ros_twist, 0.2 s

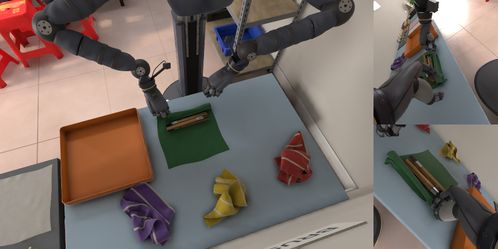R 337 -251 25, -2 0 -100, 96 27 -2, 0, tips 15 50 120, 23 53 124, 5 52 124, -10 43 56, -22 42 51. L 336 -19 89, -1 1 -100, -14 99 1, 40, tips 15 -19 124, 23 -74 126, 7 -74 125, -10 -40 66, -21 -39 60. Base. Camera 829 -262 847, -44 10 -89, 28 96 -3

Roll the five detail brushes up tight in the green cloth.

right_twist: {linear: {x: -0.015, y: -0.002, z: -0.020}, angular: {x: 0.00, y: -0.09, z: 0.00}}
right_gripper: {position: 0.000}
right_thumb: {thumb_x: -0.011, thumb_y: -0.128, thumb_z: 0.049}
right_index: {index_x: 0.014, index_y: 0.085, index_z: 0.025}
right_middle: {middle_x: 0.003, middle_y: 0.086, middle_z: 0.025}
right_ring: {ring_x: 0.000, ring_y: -0.006, ring_z: 0.016}
right_little: {little_x: 0.000, little_y: -0.008, little_z: 0.021}
left_twist: {linear: {x: -0.017, y: -0.004, z: -0.001}, angular: {x: -0.04, y: -0.03, z: -0.15}}
left_gripper: {position: 0.040}
left_thumb: {thumb_x: 0.000, thumb_y: 0.000, thumb_z: 0.000}
left_index: {index_x: 0.000, index_y: 0.000, index_z: 0.000}
left_middle: {middle_x: 0.000, middle_y: 0.000, middle_z: 0.000}
left_ring: {ring_x: 0.000, ring_y: 0.000, ring_z: 0.000}
left_little: {little_x: 0.000, little_y: 0.000, little_z: 0.000}
cmd_vel: {linear: {x: 0.000, y: 0.000}, angular: {z: 0.00}}
